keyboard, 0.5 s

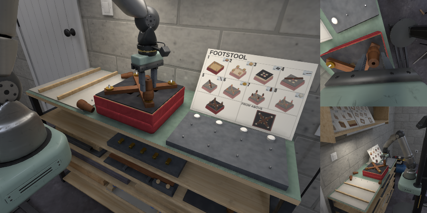R -38 276 619, 0 100 0, -70 0 -71, 43. Base. Camera 457, 1 51 86, 100 -2 0

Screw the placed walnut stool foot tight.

> q58
